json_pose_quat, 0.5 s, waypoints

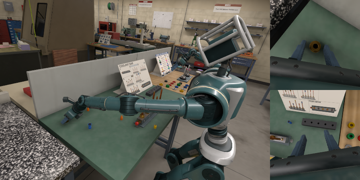R 400 -405 264, 58 21 -79, 35 -94 1, 50. L 734 426 16, 61 22 -76, 33 -94 -1, 50. Base. Camera 34 833 586, 46 -78 -42, -83 -54 10
{"right": {"position": [0.400, -0.405, 0.264], "rotation": [0.053, -0.930, -0.170, -0.322], "gripper": 0.050}, "left": {"position": [0.734, 0.426, 0.016], "rotation": [0.062, -0.926, -0.157, -0.338], "gripper": 0.050}, "base": [0.000, 0.000, 0.000]}

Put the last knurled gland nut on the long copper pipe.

{"right": {"position": [0.400, -0.404, 0.264], "rotation": [0.052, -0.931, -0.167, -0.320]}, "left": {"rotation": [0.064, -0.925, -0.161, -0.338], "gripper": 0.000}}
